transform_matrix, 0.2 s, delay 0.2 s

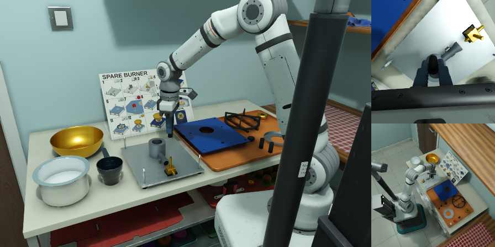R 455 306 134, -1 -1 -100, -92 39 1, 17. Base. Camera -451 436 585, 89 -18 -42, -19 -98 3
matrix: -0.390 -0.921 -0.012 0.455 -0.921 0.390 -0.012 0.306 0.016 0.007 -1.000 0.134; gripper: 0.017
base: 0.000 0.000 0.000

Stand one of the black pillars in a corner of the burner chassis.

matrix: -0.390 -0.921 -0.010 0.500 -0.921 0.390 -0.006 0.401 0.010 0.007 -1.000 0.128; gripper: 0.013
